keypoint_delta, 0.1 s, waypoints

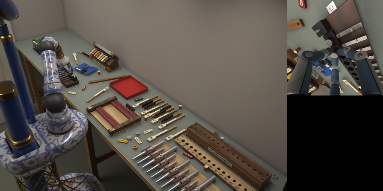R -565 1082 1885, 27 95 13, -88 19 44, 13, tips 0 -15 146, 12 7 145, -12 7 146. Base. Camera 1153, -1 57 82, 100 2 0

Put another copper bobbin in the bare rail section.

R499508499491501507513497497t500508497i492494496m510495494 B500500500
